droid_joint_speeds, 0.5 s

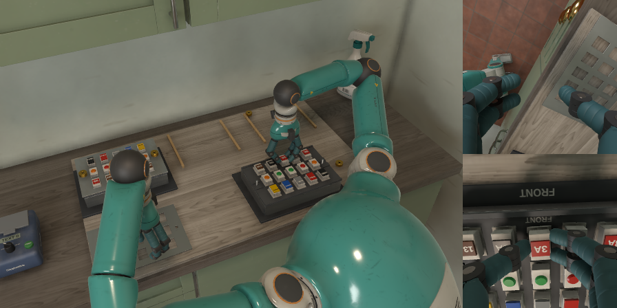R joints 134 90 -74 132 -59 96 13, 351 -218 997, 0 -1 -100, -49 -87 1, 17, tips 0 -17 144, 12 17 146, -12 17 146. L joints 137 94 -68 112 -57 113 52, 394 294 1092, 1 0 -100, 100 -8 1, 41, tips 0 29 146, 12 -28 147, -12 -29 146. Torso joints 367. Base. Camera -132 641 1880, 47 -59 -66, -80 -60 -3

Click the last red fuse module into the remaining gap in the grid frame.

[0.06, -0.11, 0.05, -0.13, 0.06, 0.06, 0.03, 0.72, 0.000, -0.028, 0.003, 0.000, 0.026, 0.002, 0.000, 0.026, 0.002, 0.00, 0.00, 0.00, 0.00, 0.00, 0.00, 0.00, 0.68, 0.000, 0.000, 0.000, 0.000, 0.000, 0.000, 0.000, 0.000, 0.000, 0.000, 0.000, 0.000, 0.000]
